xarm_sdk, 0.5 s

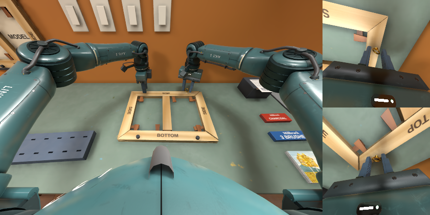R 603 -147 844, 0 -1 -100, 40 92 0, 30. L 604 93 845, 1 -1 -100, 100 -4 1, 30. Base. Head 0 47. Camera 109 0 1222, 68 0 -73, 0 -100 0
right.set_servo_cartesian([603.3, -147.3, 844.1, -179.8, 0.3, 156.4])
right.set_gripper_position(229)
left.set_servo_cartesian([604.0, 92.5, 845.1, 179.6, 0.6, 87.6])
left.set_gripper_position(229)
base.move(0.0, 0.0, 0.0)
head.move(0.0, 47.1)

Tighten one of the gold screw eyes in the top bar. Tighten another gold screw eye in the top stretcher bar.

right.set_servo_cartesian([603.4, -147.4, 845.2, -179.7, -0.1, 201.8])
left.set_servo_cartesian([604.0, 93.2, 844.8, 180.2, 0.5, 133.5])
base.move(-0.1, 0.2, 0.0)
